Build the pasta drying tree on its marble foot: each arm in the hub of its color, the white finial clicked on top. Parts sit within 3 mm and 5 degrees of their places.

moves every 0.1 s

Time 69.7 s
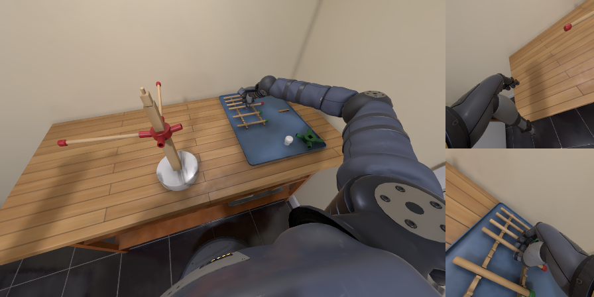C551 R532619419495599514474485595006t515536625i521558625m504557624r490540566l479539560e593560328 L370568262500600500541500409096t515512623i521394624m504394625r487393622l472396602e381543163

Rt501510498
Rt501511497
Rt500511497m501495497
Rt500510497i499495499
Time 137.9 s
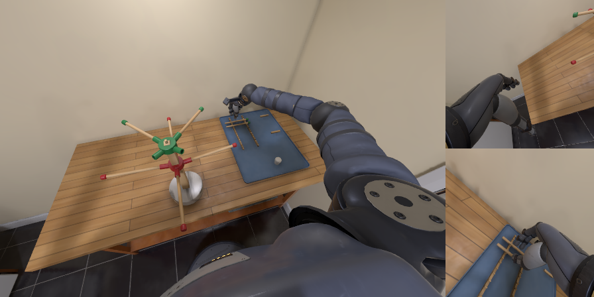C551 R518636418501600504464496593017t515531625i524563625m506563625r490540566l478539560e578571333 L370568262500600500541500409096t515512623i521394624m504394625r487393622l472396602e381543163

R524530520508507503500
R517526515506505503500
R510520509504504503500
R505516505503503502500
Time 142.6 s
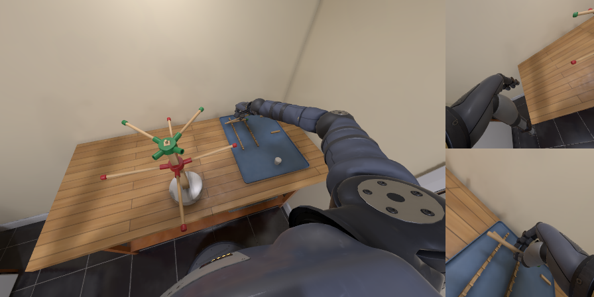C551 R525642421498597524454478586006t513536625i521556625m504556624r490540566l478539560e585575329 L370568262500600500541500409096t515512623i521394624m504394625r487393622l472396602e381543163

R492466477508484495500
R491466475508483495500
R490467474507483495500
R490467473507484496500
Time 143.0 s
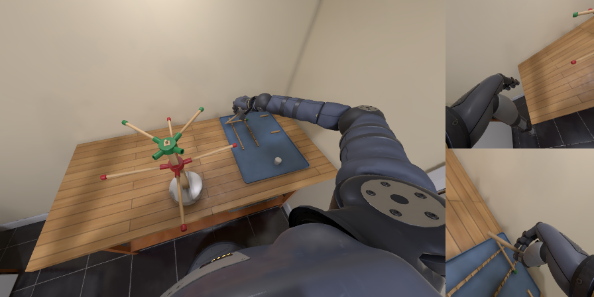C551 R521626411498594535433473569006t513536625i521556625m504556624r490540566l478539560e595568325 L370568262500600500541500409096t515512623i521394624m504394625r487393622l472396602e381543163

R489468471508484496500
R488467471508483496500
R488468471507483495500
R488468471507484495500e514482491
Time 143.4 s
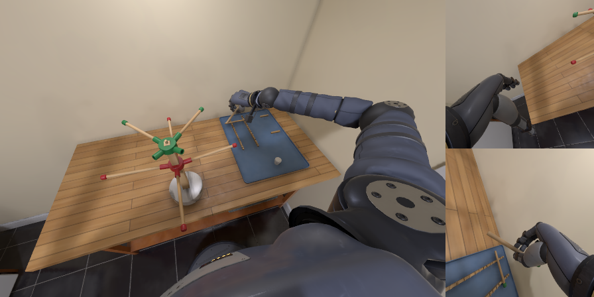C551 R516612399494589545416471547006t513536625i521556625m504556624r490540566l478539560e603561321 L370568262500600500541500409096t515512623i521394624m504394625r487393622l472396602e380543163

R487468470508484495500e512482492
R486468469508483496500e510487492
R486470469507483496500e508491493
R485470470507484495500e505490496
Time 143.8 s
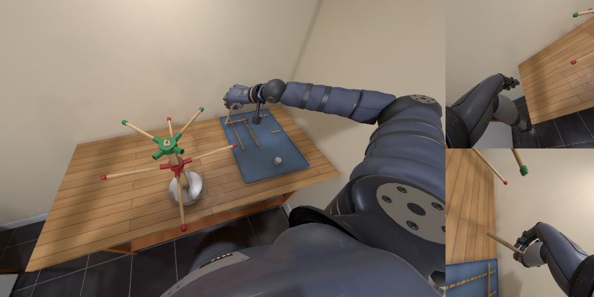C551 R510598386488584554406473521005t513536625i521556625m504556624r490540566l478539560e608555317 L370568262500600500541500409096t515512623i521394624m504394625r487393622l472396602e381543163

R484471470507484495500
R484471469507483495500
R483472469507483495500
R482473469507483495500
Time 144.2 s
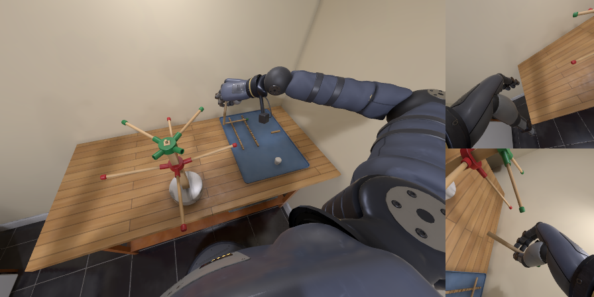C551 R503585373481578559402480494005t513536625i521556625m504556624r490540566l478539560e609551316 L370568262500600500541500409096t515512623i521394624m504394625r487393622l472396602e381543163

R482475469507483494500
R481476469507484494500
R480477469507484495500
R480478469506483495500
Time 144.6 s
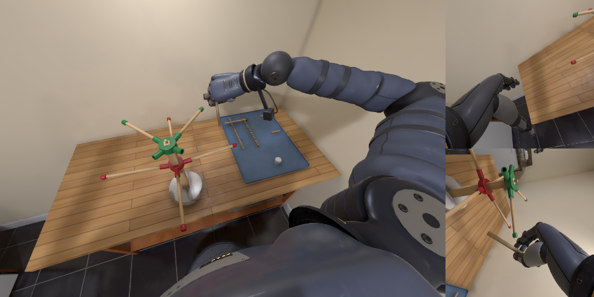C551 R494574359472574562406491468005t513536625i521556625m504556624r490540566l478539560e606548319 L370568262500600500541500409096t515512623i521394624m504394625r487393622l472396602e381543163

R480479470506483494500
R479481470507484494500e483487513
R479483470507484494500
R479484470506483494500
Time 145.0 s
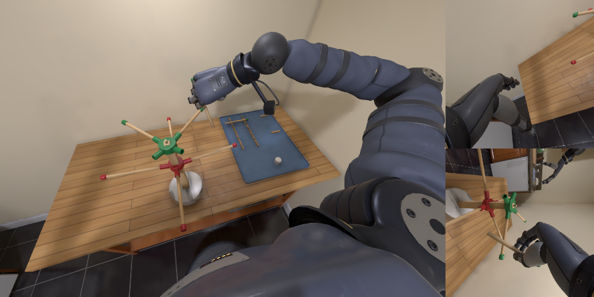C551 R485566346463570561416504446005t513536625i521556625m504556624r490540566l478539560e599543324 L370568262500600500541500409096t515512623i521394624m504394625r487393622l472396602e380543163

R479486471506483494500
R478488471506484494500
R478490471506484494500
R479492472506484494500e471485512
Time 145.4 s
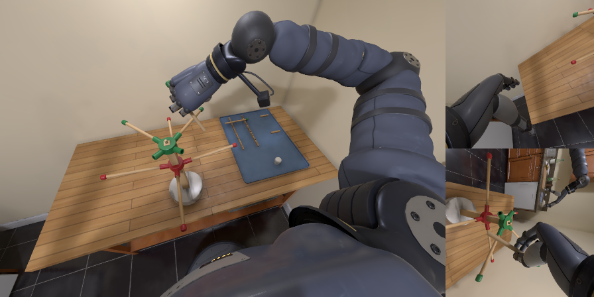C551 R475560333455569557433517428005t513536625i521556625m504556624r490540566l478539560e587539331 L370568262500600500541500409096t515512623i521394624m504394625r487393622l472396602e380543163

R480494472506483493500e470485511
R480496472506483493500e468486510
R480498473506484494500
R480500474506484494500
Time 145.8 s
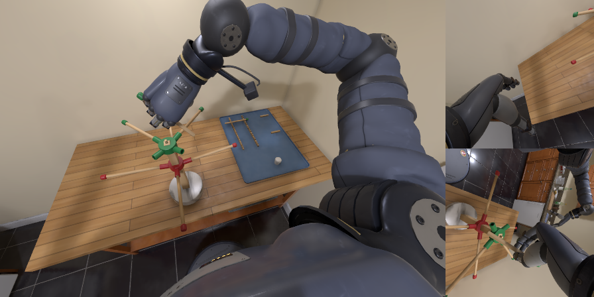C551 R466558321448568552455530416005t513536625i521556625m504556624r490540566l478539560e574532335 L370568262500600500541500409096t515512623i521394624m504394625r487393622l472396602e381543163

R481503474506483494500
R481505474506483494500
R482506475507484493500
R483508475507484493500e464490501
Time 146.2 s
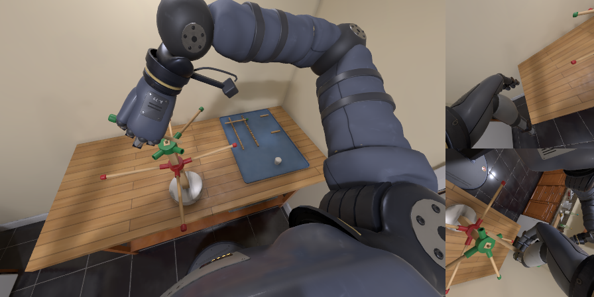C551 R457560309443569545481542411005t513536625i521556625m504556624r490540566l478539560e558529338 L370568262500600500541500409096t515512623i521394624m504394625r487393622l472396602e381543163

R484509476506484494500e467493500
R484511477506483494500e466496499
R485512479506483494500
R486513480506484493500
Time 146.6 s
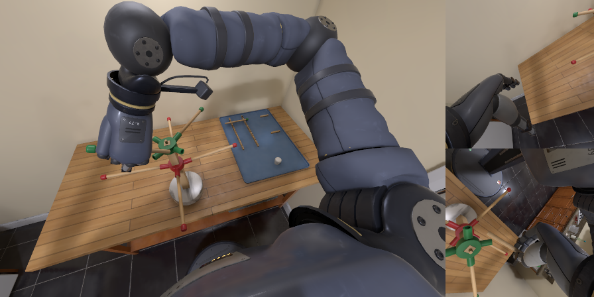C551 R450565299440571537508551414005t513536625i521556625m504556624r490540566l478539560e543527337 L371568262500600500541500409096t515512623i521394624m504394625r487393622l472396602e381543163

R487514481506484493500
R488514482506483494500
R490514484506483494500
R491515487507484494500
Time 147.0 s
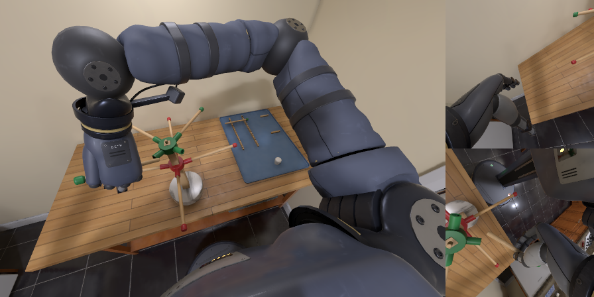C551 R445571291439574528534556425005t513536625i521556625m504556624r490540566l478539560e529528335 L371568262500600500541500409096t515512623i521394624m504394625r487393622l472396602e381543163

R493515490507484495500e477499492
R495513493506484495500
R497510497505486495500
R500507500504489496500
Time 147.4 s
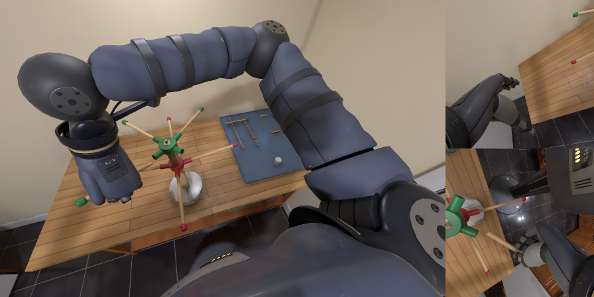C551 R442577287439577521554559440005t513536625i521556625m504556624r490540566l478539560e520528332 L371568262500600500541500409096t515512623i521394624m504394625r487393622l472396602e381543163

R501505503503492497500
R502503504502494498500
R502501502
R502500501501499500500
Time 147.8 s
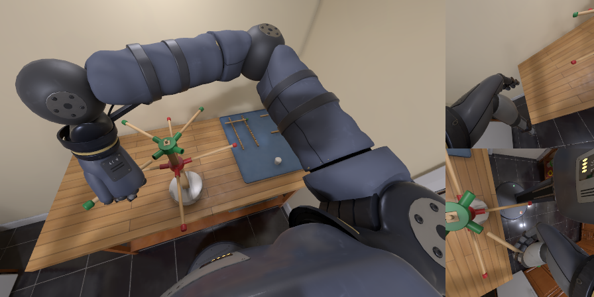C551 R443579288440578517562559448005t513536625i521556625m504556624r490540566l478539560e519529332 L370568262500600500541500409096t515512623i521394624m504394625r487393622l472396602e381543163

R501500501501499500500
hold
hold
hold
hold
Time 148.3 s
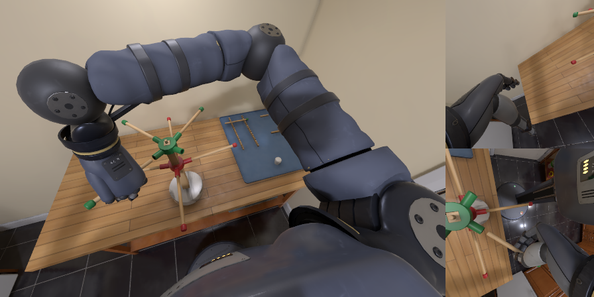C551 R443579289440578518562559449005t513536625i521556625m504556624r490540566l478539560e519529332 L371568262500600500541500409096t515512623i521394624m504394625r487393622l472396602e381543163

R500500501500499500500
R500501502500498500500
R501501504
R502501505
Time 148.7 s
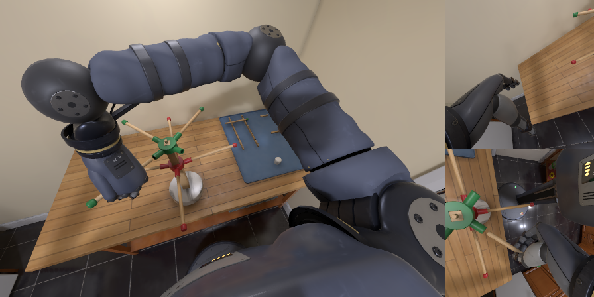C551 R443579290440578516563559450005t513536625i521556625m504556624r490540566l478539560e520529333 L371568262500600500541500409096t515512623i521394624m504394625r487393622l472396602e381543163

R502500504
R502500502
hold
hold
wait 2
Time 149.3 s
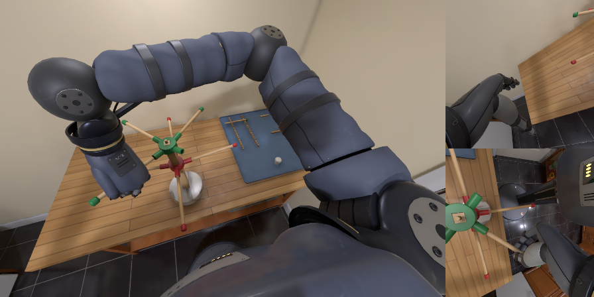C551 R443579291440578517563559450005t513536625i521556625m504556624r490540566l478539560e521529333 L370568262500600500541500409096t515512623i521394624m504394625r487393622l472396602e381543163

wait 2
R501501500
R502501502
R503501505
R505502508
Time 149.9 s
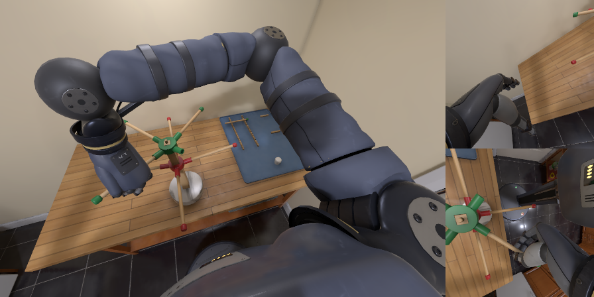C551 R444580292440578516563559450005t513536625i521556625m504556624r490540566l478539560e522530334 L371568262500600500541500409096t515512623i521394624m504394625r487393622l472396602e381543163

R506503511
R507502512
R507502511e510499503
R504501507
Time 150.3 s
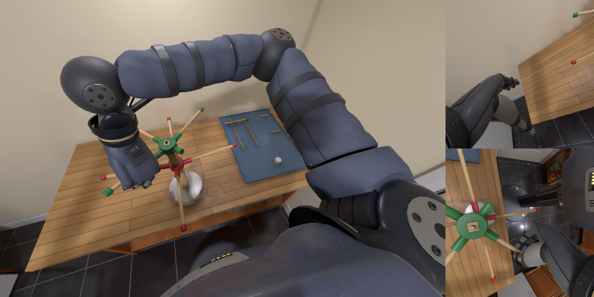C551 R447581297440578517563559450006t513536625i521556625m504557624r490540566l478539560e526531335 L370568262500600500541500409096t515512623i521394624m504394625r487393622l472396602e381543163

R502500503
hold
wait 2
R501499500t499503499i500497499m500497499
Rt500501500i500499500m500499500
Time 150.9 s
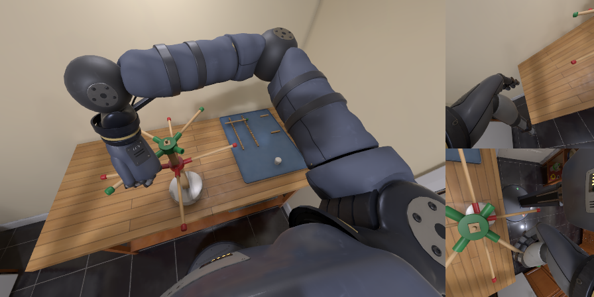C551 R447581297440578516563559450006t513535625i521556625m503556624r490540566l478539560e527531335 L370568262500600500541500409096t515512623i521394624m504394625r487393622l472396602e381543163

R502498500t500499500i500501500m500501500
R503497499t500499500i500502500m500502500
R506492498t500498500i500504500m500504500
R509488498500501500500t500497500
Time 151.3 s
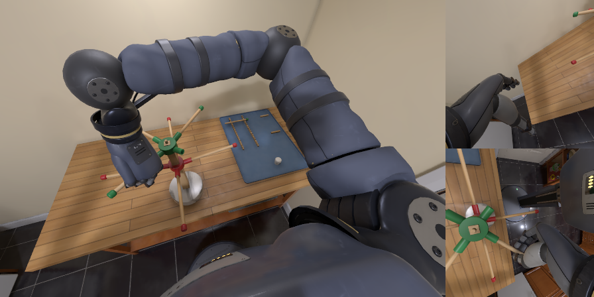C551 R449578296440578517563559450012t513533625i521559625m503560624r490540566l478539560e528530336 L371568262500600500541500409096t515512623i521394624m504394625r487393622l472396602e381543163

R514486500498506502500t501496499i501502500m501502500
R517486502495512504500t501498499i502501500m502501501
R519487507494516505500t501500499i502501500m502501501
R519490511493517505500
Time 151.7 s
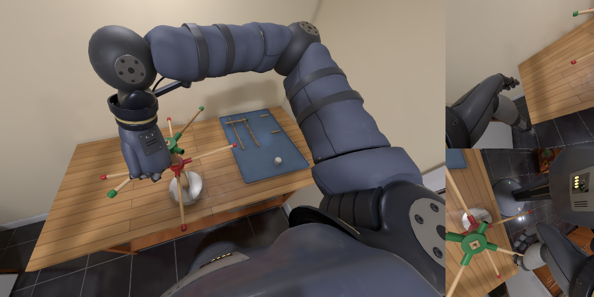C551 R456573299439576523548559435016t514531624i523561625m506562625r490540566l478539560e538529337 L370568262500600500541500409096t515512623i521394624m504394625r487393622l472396602e381543163

R519493514493517506500t501500500i501501500e538502504
R519495516493517506500t501500500
R520496518493517506500
R520497519493517506500m501501500
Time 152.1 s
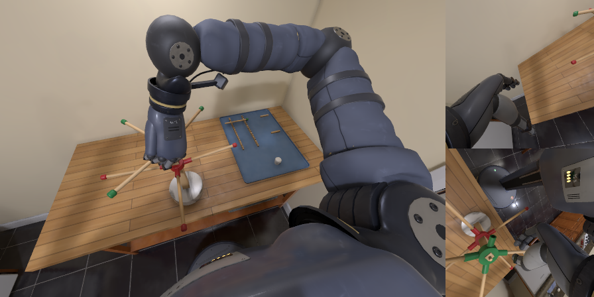C551 R465570306439573531524554420016t515531624i524562625m506562625r490540566l478539560e555531339 L370568262500600500541500409096t515512623i521394624m504394625r487393622l472396602e381543163

R519499520494517505500
R519500521494517505500
R518501522493517506500
R519502522493517506500e538510491
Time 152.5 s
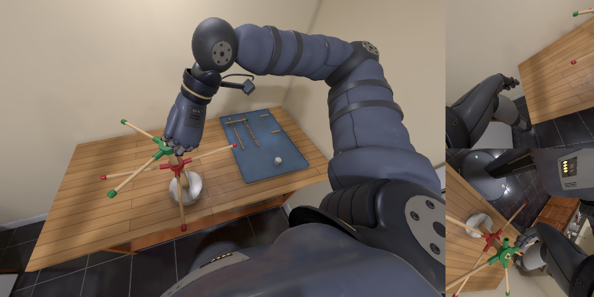C551 R473570316442571539498547412016t515531624i524562625m507562625r490540566l478539560e571537337 L370568262500600500541500409096t515512623i521394624m504394625r487393622l472396602e381543163

R519503523494517505500e536507489
R518504524494517505500
R517505524494517506500
R517506525494517506500
